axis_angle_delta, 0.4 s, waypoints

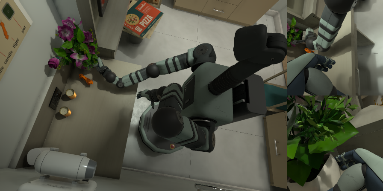R 723 -193 58, 96 0 -27, 0 -100 0, 81, tips 14 -11 103, 17 86 105, 3 83 106, -10 79 102. L 308 33 162, -8 29 -95, -76 60 25, 81, tips 13 10 103, 18 -89 104, 3 -89 105, -11 -90 102. Base. Camera 400 328 1007, -7 -36 -93, -97 -17 14

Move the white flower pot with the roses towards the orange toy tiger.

right position: -1.1 0.0 0.3; rotation: -0.03 0.24 0.97 0.9; thumb: -0.1 -0.5 -0.1; index: 0.0 0.5 -0.2; middle: 0.0 0.5 0.0; ring: 0.0 0.7 0.0
left position: 0.0 0.0 0.0; rotation: 0.94 -0.33 -0.06 0.1
base: 0.0 0.0 0.0
